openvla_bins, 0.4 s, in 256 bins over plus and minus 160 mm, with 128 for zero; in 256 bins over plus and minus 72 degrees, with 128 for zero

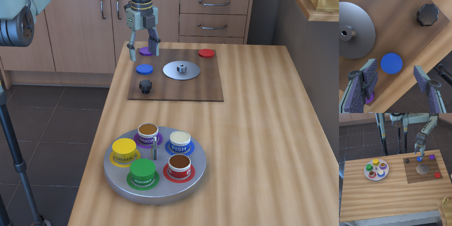R -84 -193 1235, -1 81 59, -79 35 -50, 67. Camera 659, 1 -81 -59

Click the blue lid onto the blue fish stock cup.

128 136 142 128 128 128 143
